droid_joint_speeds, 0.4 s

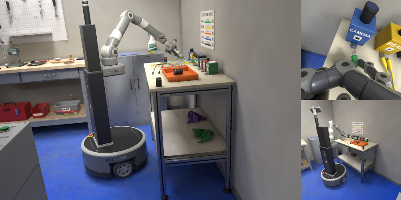R joints -35 39 -21 90 -44 29 138, 794 143 910, 62 -25 -75, -13 -97 21, 7, tips 0 -4 166, 30 -53 61, 0 26 183, -30 -54 60. Torso joints 661. Base. Camera -406 -2128 1274, 33 89 -30, 93 -37 -8

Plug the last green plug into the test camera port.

[-0.06, 0.12, -0.08, -0.03, 0.03, -0.07, 0.05, 1.00, 0.000, 0.000, 0.000, 0.000, 0.000, 0.000, 0.000, 0.000, 0.000, 0.000, 0.000, 0.000, -0.002, 0.000, 0.000, 0.000]
